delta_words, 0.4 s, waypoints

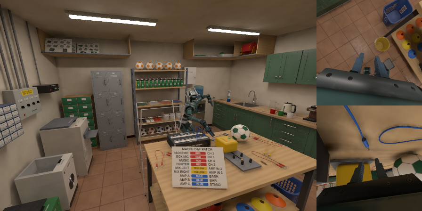R 699 784 1563, 54 70 -47, 66 -1 75, 32. L 1045 623 2500, 38 90 -21, -48 0 -88, 32. Base. Camera 862, 0 23 97, 100 1 0

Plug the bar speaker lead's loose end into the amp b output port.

R left 5 down 64 away 3 ccw 1 L right 0 B500500500
